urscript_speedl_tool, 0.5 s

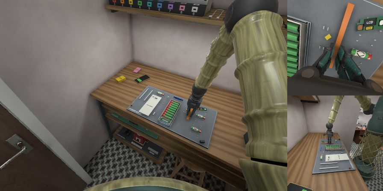R 340 762 620, 0 100 0, 86 0 -51, 14. Base. Camera 797, 0 69 72, 100 0 0

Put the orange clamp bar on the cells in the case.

speedl(in_tool([-0.004, -0.010, -0.054, 0.00, 0.00, 0.00]), a=5)
rq_move(233)
set_base([0.000, 0.000, 0.000])
